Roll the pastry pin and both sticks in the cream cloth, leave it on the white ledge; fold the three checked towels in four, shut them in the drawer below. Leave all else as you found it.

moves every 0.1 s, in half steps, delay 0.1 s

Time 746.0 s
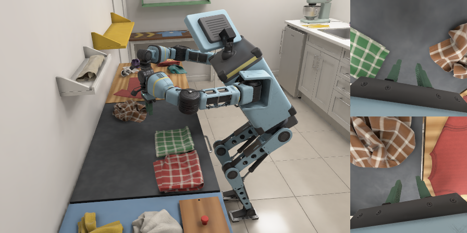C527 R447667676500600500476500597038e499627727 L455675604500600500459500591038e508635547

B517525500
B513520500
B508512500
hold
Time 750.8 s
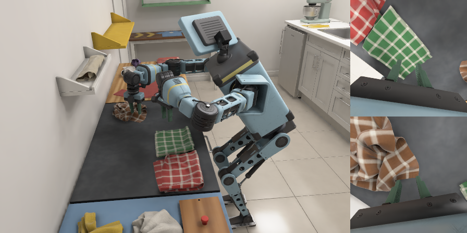C527 R435686623500600500591500459038e491634675 L483666570500600500437500578038e524631506

R500516498
R500506500
hold
hold
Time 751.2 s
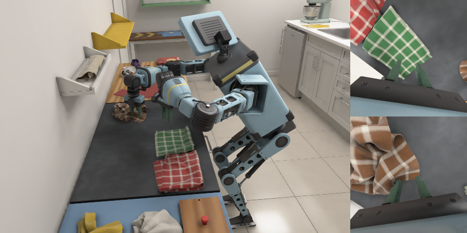C527 R435688623500600500591500459038e491636675 L483666570500600500437500578038e524631506

R498508498500502500500
R496514496
R496520496500502500500
R494522496498504500500
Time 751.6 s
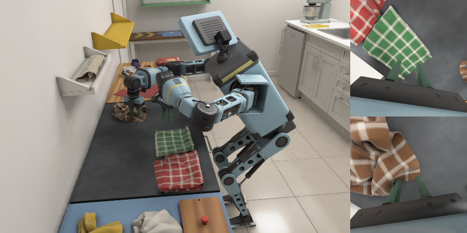C527 R435691622500600500591500458038e491637673 L483666570500600500437500578038e524631506

R494520496
R496516496500502502500
hold
R500502500500502500500
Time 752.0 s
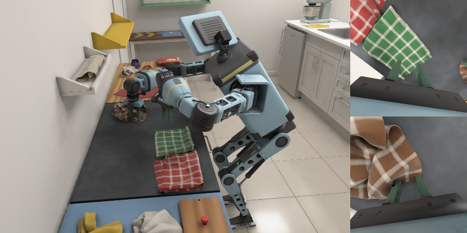C527 R434694621500600500590500456038e492639672 L483666570500600500437500578038e524631506

hold
hold
hold
R500504500
R500506500
